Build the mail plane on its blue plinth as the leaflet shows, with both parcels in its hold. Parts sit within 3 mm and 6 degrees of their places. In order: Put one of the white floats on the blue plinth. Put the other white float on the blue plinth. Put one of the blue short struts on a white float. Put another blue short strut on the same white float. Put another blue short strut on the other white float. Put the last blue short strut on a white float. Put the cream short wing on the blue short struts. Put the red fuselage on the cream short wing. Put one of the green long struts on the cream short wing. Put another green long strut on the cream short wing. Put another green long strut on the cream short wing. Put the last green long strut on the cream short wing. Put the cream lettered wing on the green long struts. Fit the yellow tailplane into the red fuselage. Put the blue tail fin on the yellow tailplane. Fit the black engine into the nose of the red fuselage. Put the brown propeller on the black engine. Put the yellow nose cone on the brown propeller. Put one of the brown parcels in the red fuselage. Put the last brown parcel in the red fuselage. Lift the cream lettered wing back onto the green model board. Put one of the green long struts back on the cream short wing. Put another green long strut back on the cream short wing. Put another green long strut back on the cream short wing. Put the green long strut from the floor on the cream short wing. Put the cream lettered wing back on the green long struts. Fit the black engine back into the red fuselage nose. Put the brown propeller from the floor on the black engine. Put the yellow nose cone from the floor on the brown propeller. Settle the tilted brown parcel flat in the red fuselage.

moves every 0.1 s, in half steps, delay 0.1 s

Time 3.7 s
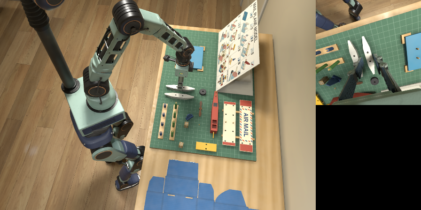C560 R521809464500600500515500599037e468674439

hold
hold
R504498514500504500507
R510496529500508500500
R516496546500514500500
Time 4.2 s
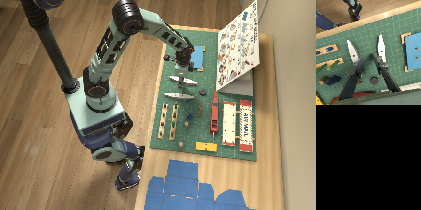C560 R521809465501600500516500599037e468674440

R521496553500520500500
R516502542500514500500
R508508525500506500500
hold
R501502502
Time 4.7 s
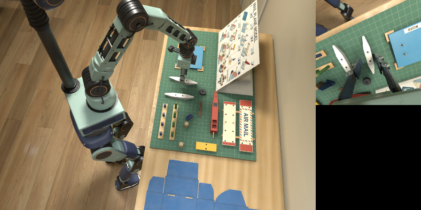C560 R525809476500600500528500596044e471677446

hold
hold
R500518500
R500534500
R502534499
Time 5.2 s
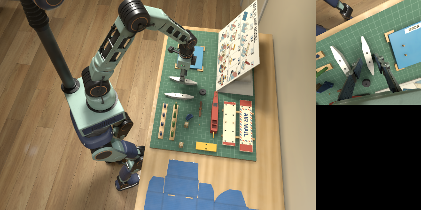C560 R526813476501600500528500596044e474678447

R500524500
R500512500
hold
R500500500
R500500500502502499475
hold
